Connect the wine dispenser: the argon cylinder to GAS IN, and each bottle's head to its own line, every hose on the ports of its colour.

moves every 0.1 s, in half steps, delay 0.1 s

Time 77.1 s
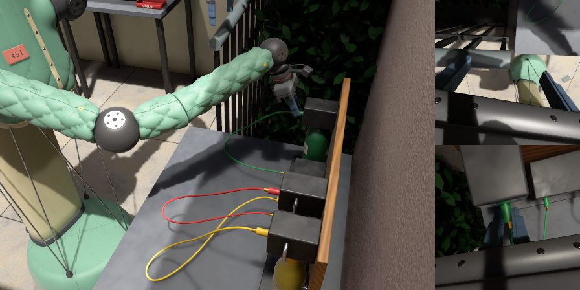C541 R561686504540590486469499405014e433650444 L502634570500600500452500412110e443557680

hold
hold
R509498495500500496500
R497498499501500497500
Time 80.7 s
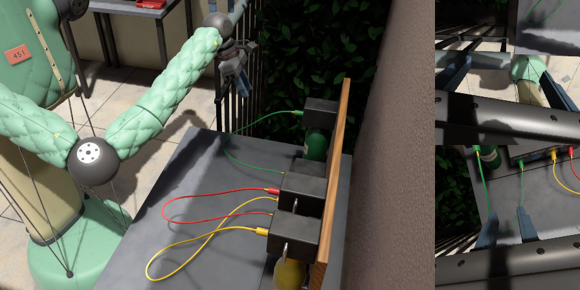C541 R520667506540591487469500405030e423652419 L503634570500600500452500412110e443558680

done
